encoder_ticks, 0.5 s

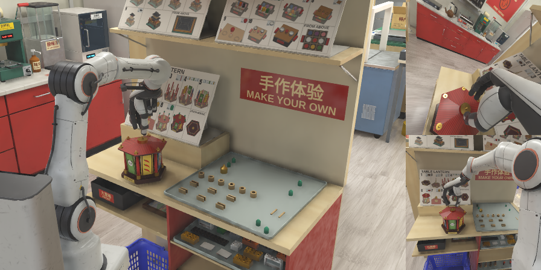R joints 11 7 97 17 65 -82, 631 8 205, -1 2 -100, 78 62 1, 46, tips 21 33 176, 34 100 178, 9 100 178, -14 57 94, -30 56 84. Torso joints 453. Base. Camera -814 -572 831, 90 21 -39, 22 -97 0
2178,2129,3155,2246,2787,1110,46,21,33,176,34,100,178,9,100,178,-14,57,94,-30,56,84,453,0,0,2048

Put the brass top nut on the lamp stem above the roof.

2178,2130,3149,2241,2794,1112,48,21,31,176,33,103,179,9,99,177,-14,57,94,-30,56,84,453,0,0,2048
